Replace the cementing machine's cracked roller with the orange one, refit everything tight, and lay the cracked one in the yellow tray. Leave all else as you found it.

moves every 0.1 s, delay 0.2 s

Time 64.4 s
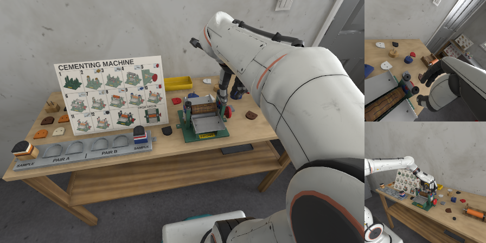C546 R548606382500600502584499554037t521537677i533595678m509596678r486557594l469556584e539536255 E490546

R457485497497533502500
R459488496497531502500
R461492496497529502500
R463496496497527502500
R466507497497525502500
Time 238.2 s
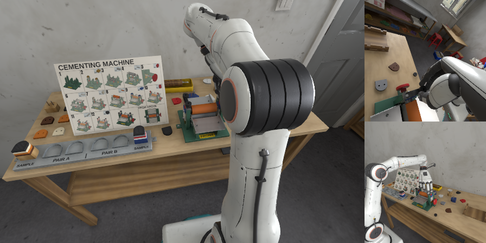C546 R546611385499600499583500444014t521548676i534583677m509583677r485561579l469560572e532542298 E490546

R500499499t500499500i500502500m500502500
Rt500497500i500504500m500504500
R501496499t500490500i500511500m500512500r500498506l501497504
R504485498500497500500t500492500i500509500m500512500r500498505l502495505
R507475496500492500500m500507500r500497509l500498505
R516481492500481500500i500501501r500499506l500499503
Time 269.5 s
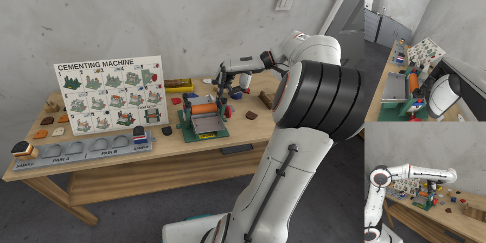C546 R543612391466594497409468526000t530563614i525567677m509562605r486557594l469555585e553543297 E490546

R510500499
R520500499
R523500495
R521499488
R513500480500500500500
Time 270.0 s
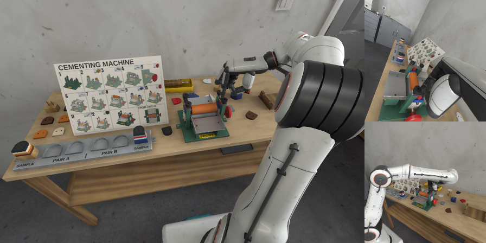C546 R547612391465594498409467526000t530563614i524569677m509562605r486557594l469555585e554544298 E490546

R502499475i500499500
R490499474
R483497479
R486484487
R489471496
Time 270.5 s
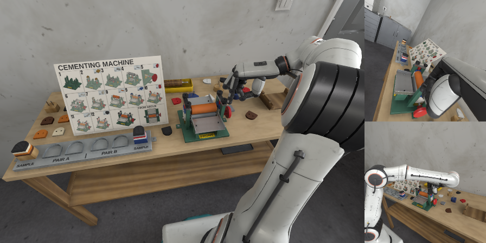C546 R551612382465594499410466526000t530563614i525567677m509562605r486557594l469555585e553541292 E490546

R477473502
R459483505
R449493506
R445496506
R445498506
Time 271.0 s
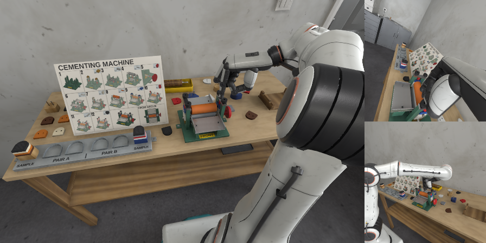C546 R539602380466594498409467526000t530563614i524568677m509562605r486557594l469555585e547539285 E490546

R447500505
R455508505
R465517504
R481523502
R493523499
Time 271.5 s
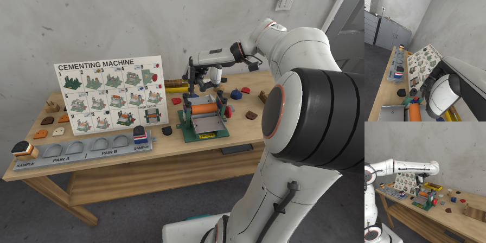C546 R511603383467594497409468526000t530563614i524568677m509562605r486557594l469555585e541538282 E490546

R500515499
hold
R501500499
hold
R502500499
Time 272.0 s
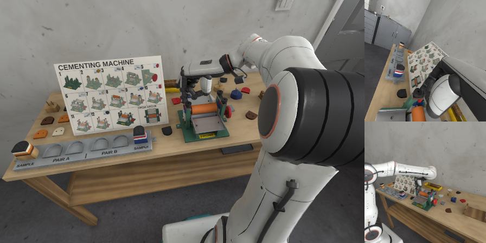C546 R506612384465594498409467526000t530563614i524568677m509562605r486557594l469555585e541538283 E490546

R511499500
R520498499
R523498494
R521499488
R513499481i501497499
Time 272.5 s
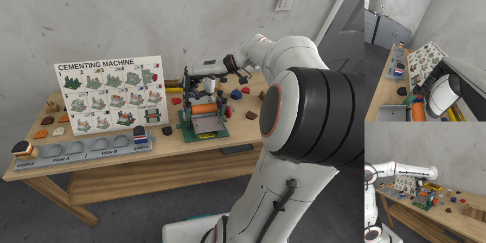C546 R510611384465594499409467526000t530563614i524570678m509562605r486557594l469555585e542538283 E490546

R503500475i501496499
R489500476499499500500i501496499
R482499485i500499500
R478499497
R479499508
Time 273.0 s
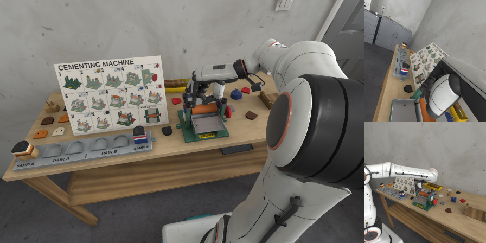C546 R515612375465594499410466526000t530563614i525568677m509562605r486557594l469555585e541537276 E490546

R487500517
R497500523
R511500522i499502501
R520500515
R524499502i500496499
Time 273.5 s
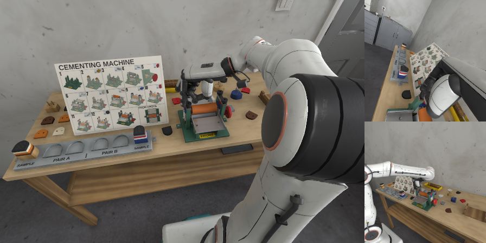C546 R506611380466594498409467526000t530563614i524570678m509562605r486557594l469555585e541537279 E490546

R522499491i501494498
R514500481i501493498
R504500474i501495498
R491499476i500496499
R483499485i499500500
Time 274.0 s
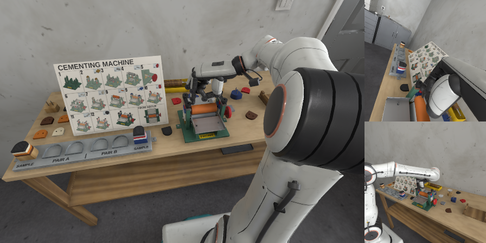C546 R516612380465594499409467526000t530563614i525567676m509562605r486557594l469555585e542537281 E490546

R479500497i500503501
R480500508
R487499517
R497499523i499504501
R511500522i499503501
